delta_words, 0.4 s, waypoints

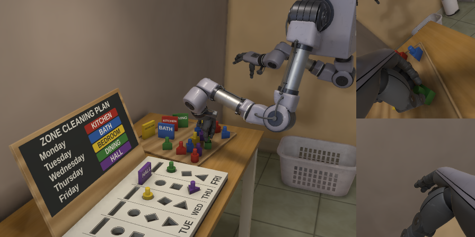R 345 534 1984, -19 74 65, -69 -57 45, 96, tips 15 -12 123, 26 105 124, 5 106 125, -16 106 122, -40 102 103. L 127 686 1468, 0 100 0, -47 0 -88, 18, tips 15 -30 124, 22 -63 125, 5 -63 125, -11 -40 66, -27 -38 59. Base. Camera 745, 0 38 92, 100 0 0

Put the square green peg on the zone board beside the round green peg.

R right 0 L down 4 tipaway 0 close 18t500495500i500506500m500506500r500500500l500500500 B500500500
